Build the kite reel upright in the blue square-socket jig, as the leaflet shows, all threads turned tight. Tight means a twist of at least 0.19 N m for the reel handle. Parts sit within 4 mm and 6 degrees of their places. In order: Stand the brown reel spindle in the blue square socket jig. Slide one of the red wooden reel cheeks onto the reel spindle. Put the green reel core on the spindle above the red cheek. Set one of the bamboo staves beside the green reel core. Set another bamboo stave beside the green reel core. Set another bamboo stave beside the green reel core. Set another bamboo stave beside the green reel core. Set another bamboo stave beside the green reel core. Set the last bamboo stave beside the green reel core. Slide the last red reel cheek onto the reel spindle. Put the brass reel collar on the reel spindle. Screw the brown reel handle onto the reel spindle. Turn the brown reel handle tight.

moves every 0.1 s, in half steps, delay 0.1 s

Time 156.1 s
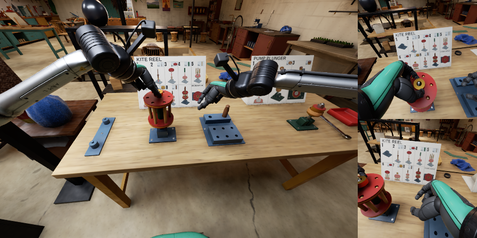C543 R519571345447585504508500600011t516528625i516566625m506543574r490541566l479540560e612523268 L478558346548586515531499405016t515475624i515432626m506455564r490457557l478459552e395549273 E495532

L500512500
hold
hold
hold
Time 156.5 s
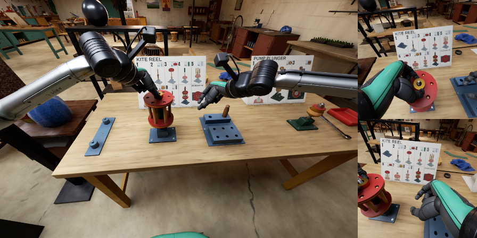C543 R519571345447585504508500600011t516528625i516566625m506543574r490541566l479540560e612523269 L478560346548586515532499405016t515475624i515432626m506455564r490457557l478459552e395549273 E495532

hold
Rt499500500
Rt499496501i500506502m499500504
Rt499484502i501517502m499504521
Rt500471501i504530501m498527543
Rt500467498i507530498m499552544
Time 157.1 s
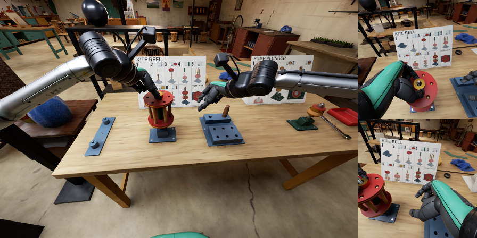C543 R519571345447585504508500600040t515512627i517584628m505549600r490541566l479540560e612523269 L478560346548586515532499405016t515475624i515432626m506455564r490457557l478459552e395549273 E495532

Rt501476496i506521496m501550526
Ri504510497m502536506
Rm502517500
hold
